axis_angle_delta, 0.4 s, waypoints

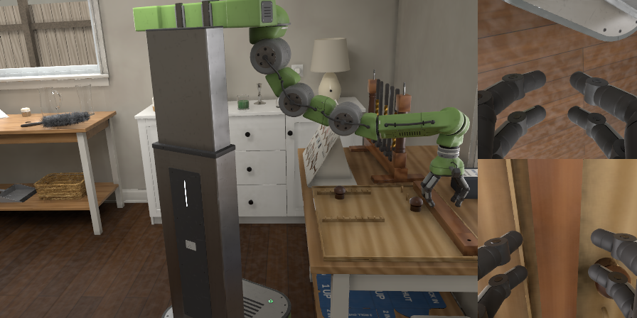R 200 -740 823, 0 0 -100, -48 88 0, 60, tips 19 -38 147, 18 38 147, -18 38 147, -18 -38 147. L 74 287 459, -36 -2 -93, -88 -33 34, 20, tips 18 18 146, 18 -18 146, -18 -18 146, -18 18 146. Base. Camera -1163 -929 1402, 77 55 -31, 56 -82 -5

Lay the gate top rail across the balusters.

right position: 0.0 0.0 -2.6; rotation: -0.26 0.06 -0.96 0.4; gripper: 6.0; thumb: 0.0 0.1 0.0; index: 0.0 0.0 0.0; middle: 0.0 -0.1 0.0; ring: 0.0 0.0 0.0
left position: 0.0 0.0 0.0; rotation: -0.86 0.52 0.00 0.1; thumb: 0.0 0.0 0.0; index: 0.0 0.0 0.0; middle: 0.0 0.0 0.0; ring: 0.0 0.0 0.0
base: 0.0 0.0 0.0
